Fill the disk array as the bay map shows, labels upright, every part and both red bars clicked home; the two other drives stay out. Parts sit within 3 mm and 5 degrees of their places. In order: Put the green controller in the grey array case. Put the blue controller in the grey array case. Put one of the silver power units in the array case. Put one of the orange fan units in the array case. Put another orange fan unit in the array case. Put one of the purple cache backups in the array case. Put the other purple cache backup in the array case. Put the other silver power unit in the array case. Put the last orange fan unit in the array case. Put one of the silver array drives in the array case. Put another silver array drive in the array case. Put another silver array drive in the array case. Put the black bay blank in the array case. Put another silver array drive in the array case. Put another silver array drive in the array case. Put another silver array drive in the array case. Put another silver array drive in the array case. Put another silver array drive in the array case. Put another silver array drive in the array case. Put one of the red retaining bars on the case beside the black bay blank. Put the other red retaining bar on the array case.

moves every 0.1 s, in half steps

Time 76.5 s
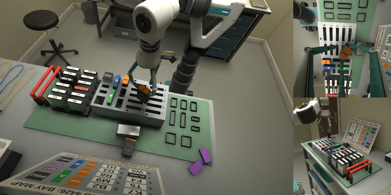C557 R510625342505600500433503426053t500468699i530515699m470515699e458567418

R417496490504614499500
R417498490504616499500
R417498490504614499500
R422502491504610499500
R431508493504602499500e492506524
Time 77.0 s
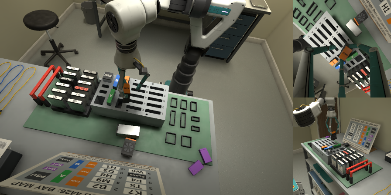C557 R494626340506600500400505493053t500468699i530515699m470515699e455569424

R446520494503574501500
R463530498
R480530499
R491522501
R498512501
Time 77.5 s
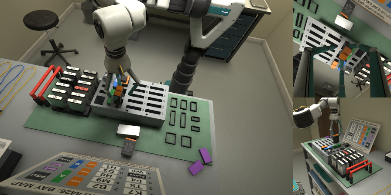C557 R487631339505600499402505518053t500468699i530515699m470515699e454570426

hold
R504502502
hold
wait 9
R503498501
R503504501
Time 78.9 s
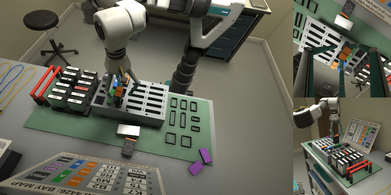C557 R487632339505600499402505518053t500468699i530515699m470515699e454571426

R504510502
R504516502
R505518504
R506516501
R506514501
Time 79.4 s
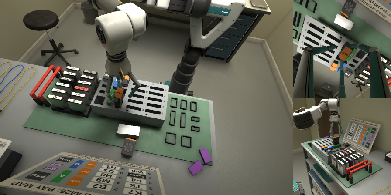C557 R487635340505600499402505518053t500468699i530515699m470515699e454572426

R504512502
R504512502
R502514503
R501518502
R499518503
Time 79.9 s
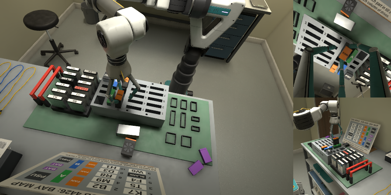C557 R488638340505600499402505518053t500468699i530515699m470515699e454573427

R497518502
hold
R499506503
hold
hold
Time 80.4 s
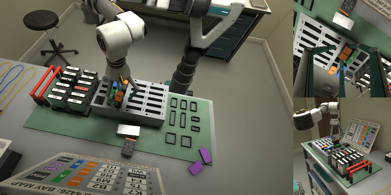C557 R487641340505600499402505518053t500468699i530515699m470515699e453574427

hold
hold
R503510501
R503524501
R502540503
R502546503
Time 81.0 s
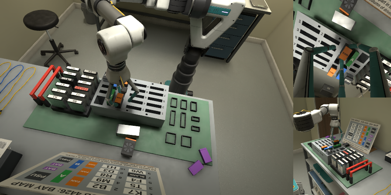C557 R487645340505600499402505518053t500468699i530515699m470515699e453575427

R502536503t500499500i497500500m503500500
Rt500496500i500502500m500502500
R503508501t500494501i502503501m497503501
Ri502503500m497503500
Rm497503500
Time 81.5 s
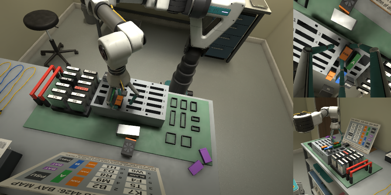C557 R487649340505600499402505518061t500463700i532518700m468518700e453577427

Rm499501500
hold
R502494503
R502484503
R502472503
R503464501
R503462501t500503500i498499500m502499500e502486503
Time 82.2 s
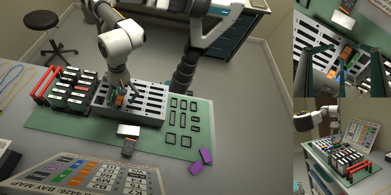C557 R487646340505600499402505518063t500462700i533519699m467519700e453576427

R503472501499500503500t500509500i493496500m507496500
R503482501502500506500t500512500i490494500m510494500
R502492503501500509500t500512500i490494500m510494500
R501496502502500511500t500512500i490494500m511494500
Rt500511500i490494500m511494500
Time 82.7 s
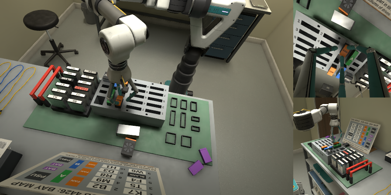C557 R486643340502600500402502518034t500478700i521512699m479512700e454574426

Rt500505500i496498500m505497500
R503498501t500504500i496498500m505497500
Rt500503499i497498499m503498499
R504500502t500505498i494497498m505497498
Rt500501500i499500500m501500500
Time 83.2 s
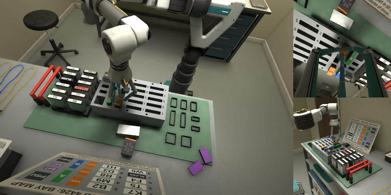C557 R486643340500600500402500518014t500487699i513507699m488507699e454574425

Rt500499501i500500501
Rm498501501
R501500502t500499500
hold
R501504502
R503508501
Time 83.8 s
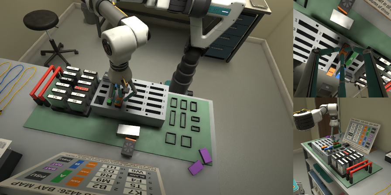C557 R486644340500600500402500518016t500486699i513507699m487507699e454574426

R504516502
R504520502
R502522503
R502528503
Ri500501501
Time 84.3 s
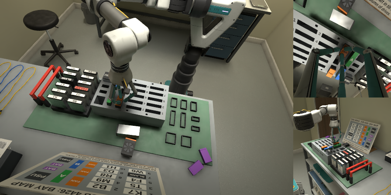C557 R486646340499600499402499518016t500486699i513507698m487507698e454575425

Rm500501502
Ri500501502
Rm501501503
hold
Ri500502503
Rt500496501i503504503m497503504
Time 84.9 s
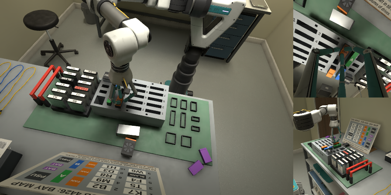C557 R486646340499600499402499518016t500486699i512507699m487507698e454575425

R502512503i504504503
R502502503t500497500i505505503m496504504
R501490502m495504503
R503480501i506505502m494504503
R511468498500498500500t500494500i511507501m487507502
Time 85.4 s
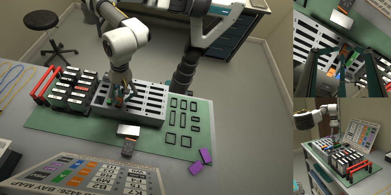C557 R486645339499600500402499518026t500482699i517511701m483511702e454575425

R526460493500492500500t500488500i514508500m484509500
R558462479500472500500t500486500i511505499m489506498e515478461
R590474463500452500500i505502499m495502498e525474439
R616486451500432500500i501499499e537474414
R632492443500422500500e545480401
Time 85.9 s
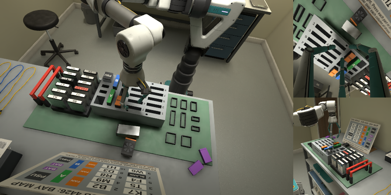C557 R497639335500600500400500498054t500467700i529517700m471517700e457571417

R640496440500418500500e554480396
R642498439500416500500
R643498440500416500500
R643500440500416500500
R642500439500416500500
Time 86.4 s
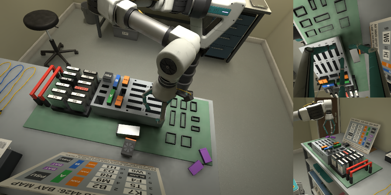C557 R526639321499600500420499440053t500467700i529516700m471517700e469567395

R643498438499416498500e586494401
R642498439499416498500
R642498439499416498500
R642500439500416500500
R642500439500416500500
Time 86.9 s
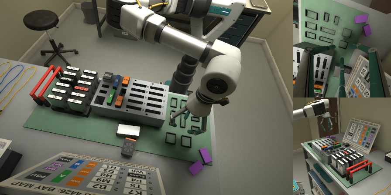C557 R553639308499600500464500407053t500467700i529516700m471517700e488567376

R642500439500416500500e619510422
R641504442500416500500e623514429
R627522446500422500500e617518441
R609548455500430500500
R577584469497452499500
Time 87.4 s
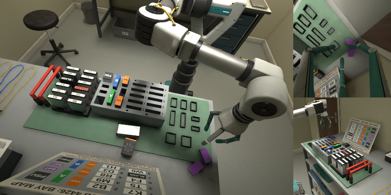C557 R578644297499600501516501401053t500467700i529516700m471517700e511569362

R547610481497472499500
R522614493
R508598497
R504570502
R502544503
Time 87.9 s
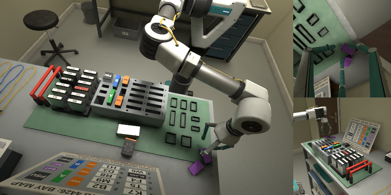C557 R581663295499600500524500403053t500467700i529516700m471517700e516581359

hold
hold
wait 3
R503498501
R503500501
R504512502e503502498
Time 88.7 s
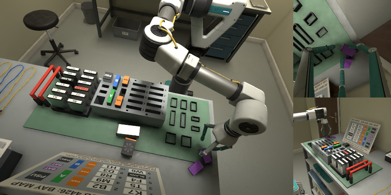C557 R581665295499600500524500403053t500467700i529516700m471517700e516582359

R503526505502502499500
R504538507
R503544505
R504540502
R502532503t500503500i497498500m503498500
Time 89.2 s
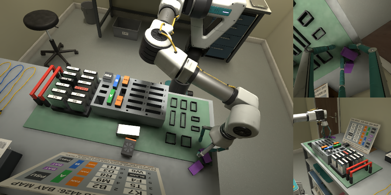C557 R582672296500600501523501403053t500467700i529516700m471517700e517585359

R503520501t500508500i492496500m508495500
R501512502t500503500i498499499m502499499
Rt500503500i496498499m504498499
Rt500502500i497499500m503499500
Rt500505500i496498500m504498500
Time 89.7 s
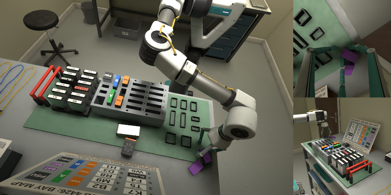C557 R582675296500600500523500403039t500474699i523513700m478513699e517587359

Rt500505500i500500501m504498500
Rt500501500i498499500m502499500
Rt500500499i496498499m503498499
R504498502
hold
R504492502497500499500
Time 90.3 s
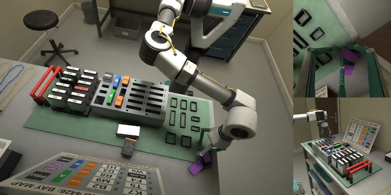C557 R582675296500600500523500403036t500477699i522512700m478511699e517587359

R501486502494500499500
R501472502489500498500
R501460502485500495500
R501452502481500496500
R503446501480500494500e462472515
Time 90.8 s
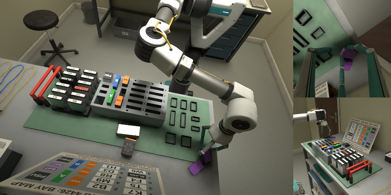C557 R582669295502600492523492403036t500477699i522512700m478511699e512585360

R502446499480500494500
R503448501481500496500
R501458502483500496500
R501468502489500498500
R501480502
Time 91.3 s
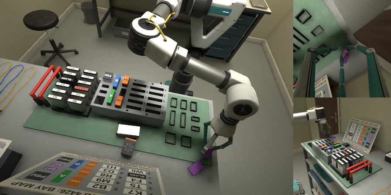C557 R582661294504598481523480405036t500477699i522512700m478511699e506580363

R503488501497500499500
hold
hold
hold
hold
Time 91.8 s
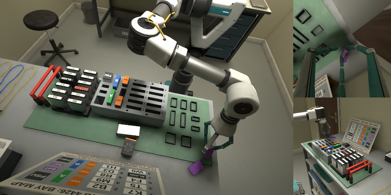C557 R582660294505598480523480405036t500477699i522512700m478511699e506580363

hold
R503496501
R501484502t500502500i494498499m506498499
R501466502t500503499i493497498
R502432503
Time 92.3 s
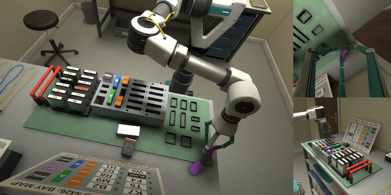C557 R582657294505598480523480405033t500479698i522510699m478511699e506579364

R501402504t500501500m506498498e497452507
R489376509e488434515
R472366519
R443376533504504499500
R415398546509508499500
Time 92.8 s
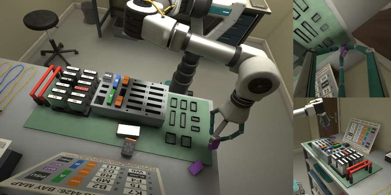C557 R577635297505598481522480404033t500479698i522510699m478510699e502568367

R392430558513512498500
R378456565513514498500e408486564
R369478571513514498500e404492572
R367488570513514498500
R366496573514514500500
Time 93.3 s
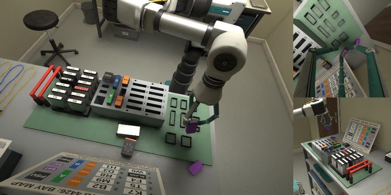C557 R552628310505599488513488402033t500479698i521510699m478510699e485564380

R365498571514514500500
R368498572514514500500
R368496572514514500500e425512590
R368496572514514500500e430512591
R365496571514514500500e436514592
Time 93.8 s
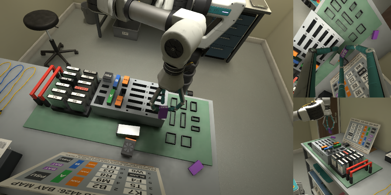C557 R529628323505600496504496400033t500479698i521510699m478510699e469567397

R365496571514514500500e442516590
R366496573514514503500e448518589
R366496573514514503500e454516587
R368498572514512503500
R368498572514514503500
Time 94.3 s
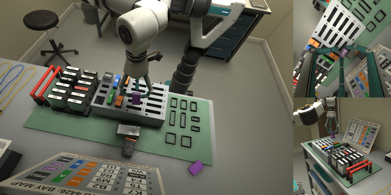C557 R499628338505600505495506400033t500479698i521510699m478510699e458570415

R368498572514512503500
R365496571514514503500
R367498570514514503500
R371502570514514503500
R382508565512512504500e486516559
